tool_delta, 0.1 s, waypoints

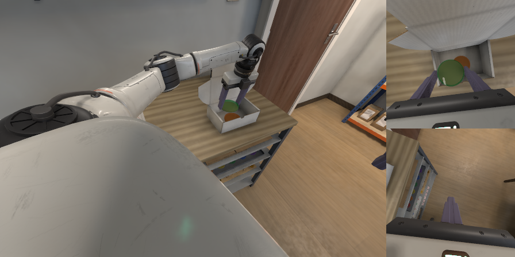R 437 303 184, 18 97 13, 58 0 -82, 0. L 168 418 564, -8 98 17, 93 1 37, 84. Base. Head 54 46. Camera 1363, 0 72 70, 100 0 0

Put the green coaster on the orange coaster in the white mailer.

R500500500500500499501 L505548524497502507488 B500500500 E499500
